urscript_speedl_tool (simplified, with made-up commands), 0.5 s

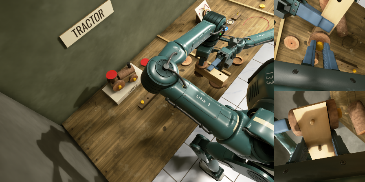R 228 691 459, -75 2 -66, 3 100 -1, 47. L 195 637 486, 0 100 1, -51 1 -86, 16. Base. Camera 827, -14 86 49, 99 16 0

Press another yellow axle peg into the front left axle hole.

right: speedl(in_tool([0.000, 0.000, 0.000, 0.00, 0.00, 0.00]), a=5)
right: rq_move(169)
left: speedl(in_tool([0.000, -0.001, 0.014, 0.00, 0.00, 0.00]), a=5)
left: rq_move(255)
set_base([0.000, 0.000, 0.000])
